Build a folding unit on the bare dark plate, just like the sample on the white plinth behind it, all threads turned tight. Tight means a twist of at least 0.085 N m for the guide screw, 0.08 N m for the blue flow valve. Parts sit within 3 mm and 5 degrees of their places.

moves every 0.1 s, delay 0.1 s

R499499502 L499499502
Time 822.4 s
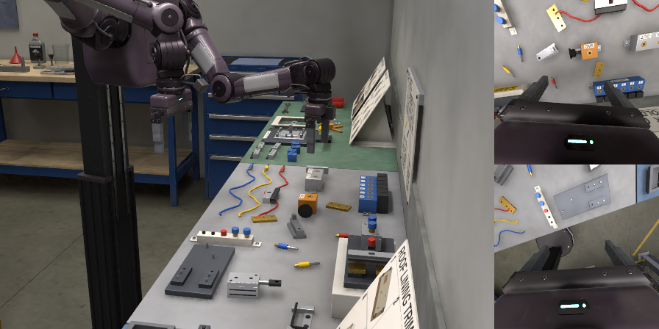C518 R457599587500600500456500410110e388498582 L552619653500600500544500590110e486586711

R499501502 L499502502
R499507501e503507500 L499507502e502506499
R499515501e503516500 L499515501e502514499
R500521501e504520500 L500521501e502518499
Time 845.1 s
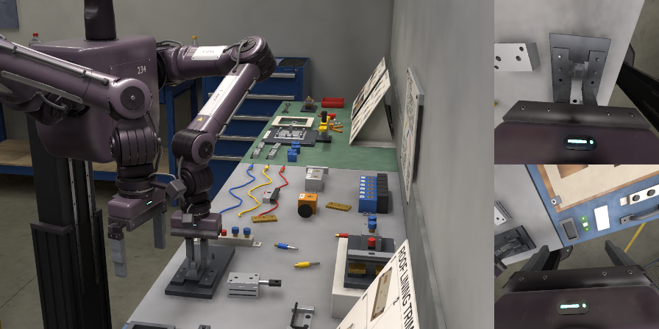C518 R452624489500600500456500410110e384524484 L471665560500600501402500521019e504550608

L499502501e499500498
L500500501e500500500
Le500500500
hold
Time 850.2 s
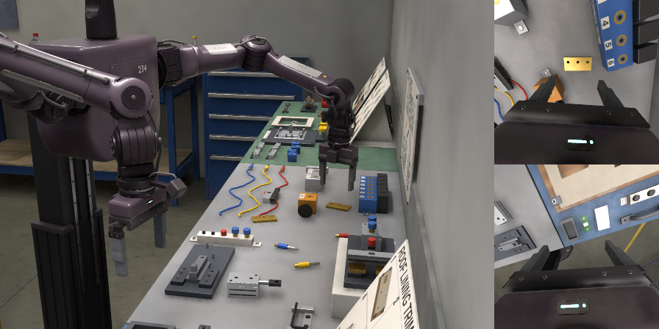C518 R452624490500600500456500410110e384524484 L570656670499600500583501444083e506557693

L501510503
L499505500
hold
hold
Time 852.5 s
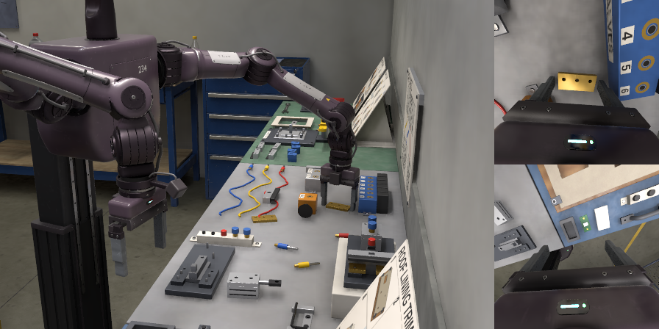C518 R452624490500600500456500410110e384524484 L572673672500600500586500450083e509565687

L499499500500500500460
L499499500
hold
L498499500500500500460
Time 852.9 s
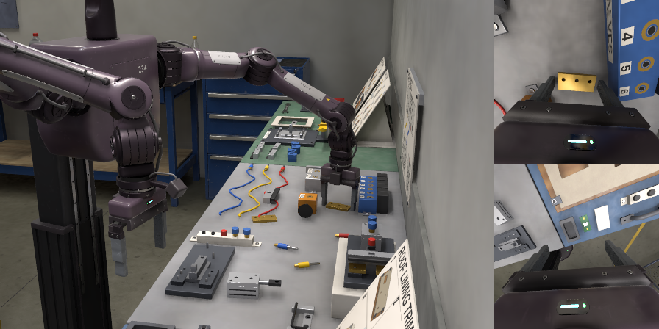C518 R452624490500600500456500410110e384524484 L572673672500600500587500450076e509565687

L499499500500500500490
L499499500500500500490
L499499500500500499490
hold
L499499500500500500500
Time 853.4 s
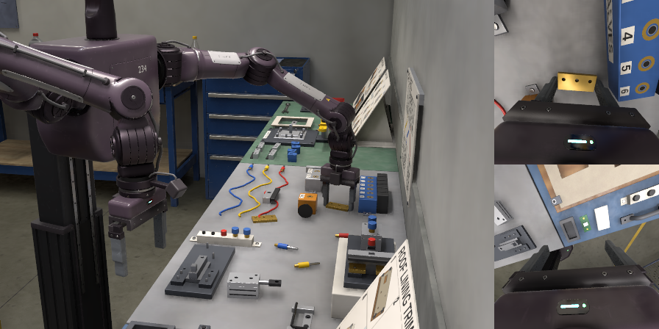C518 R452624489500600500456500410110e384524484 L572673672500600500587500450071e509565687

hold
hold
hold
hold
L498493500
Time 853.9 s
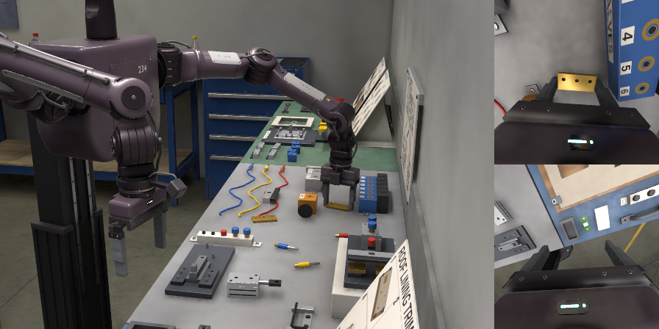C518 R452624490500600500456500410110e384524484 L572673672500600500587500450071e509565687

L498484500
L498471499
L495461496500501500500e496481509
L486461485500505500500
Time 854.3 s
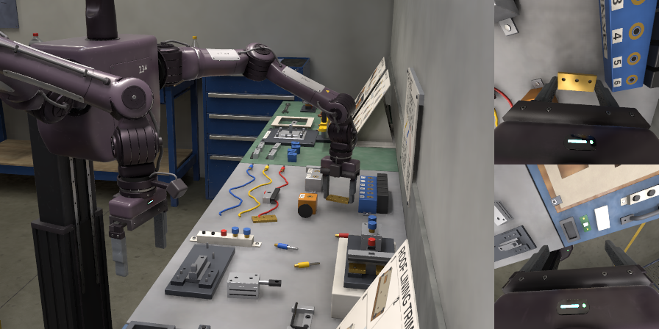C518 R452624490500600500456500410110e384524484 L572665671500600500587500450071e507562690

L477468473500508500500
L471481464500511500500
L468493460500512501500
L467498459500512501500
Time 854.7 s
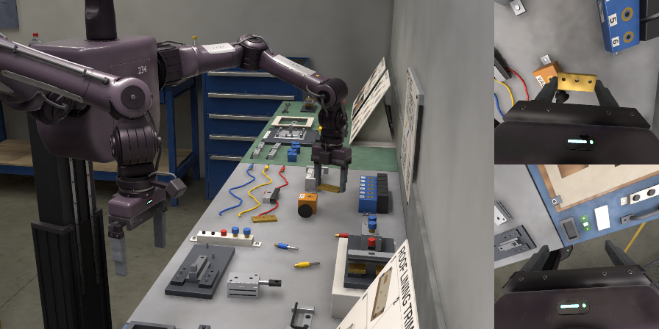C518 R452624490500600500456500410110e384524484 L560654657500600500577500437071e503556696

L467499459500512500500e504497494
L466499459500513500500e506496492
L466499459500513500500e508498489
L466499459500512500500e510499486
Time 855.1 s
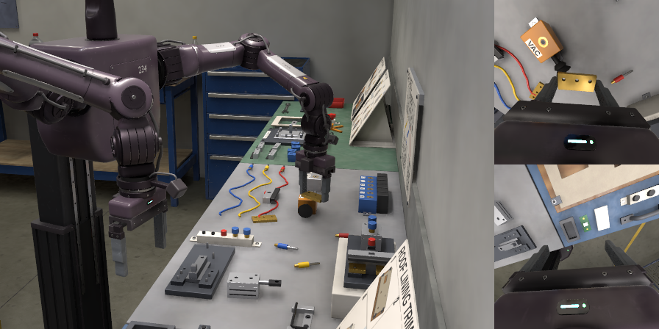C518 R452624489500600500456500410110e384524484 L545654638500600500564500423071e505555693

L467499459500512500500e512500481
L467499459499513501500e513498478
L467499460499512501500e513498476
L467498459500512500500
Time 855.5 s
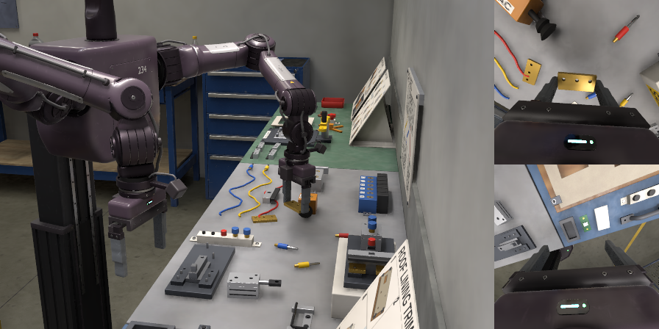C518 R452624489500600500456500410110e384524484 L531654620500600500548500412071e510554685

L467499460500513500500
L467499460500513500500
L467499460500512500500
L467499460500512500500e511499459
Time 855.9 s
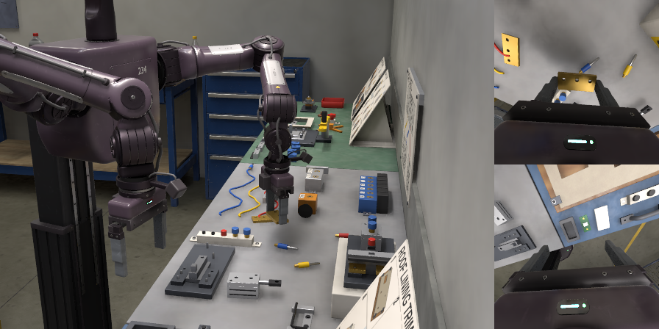C518 R452624489500600500456500410110e384524484 L516654602500600501531501405071e516555669

L467499459499513500500e508499456
L467499460499513500500
L466499460500512500500
L467498460500512500500
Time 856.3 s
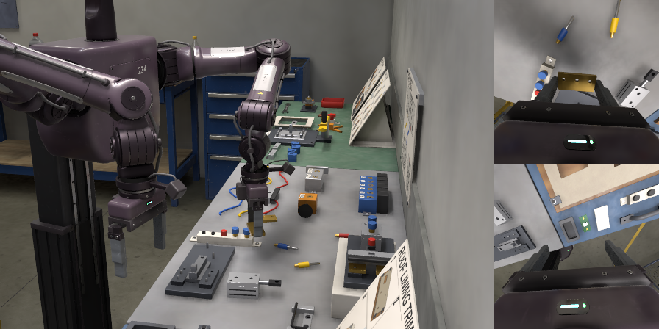C518 R452624489500600500456500410110e384524484 L504654586500600500514500401071e518555655

L468499461500512500500
L467499460499512500500
L467499461499512500500e488500452
L469500462499512500500
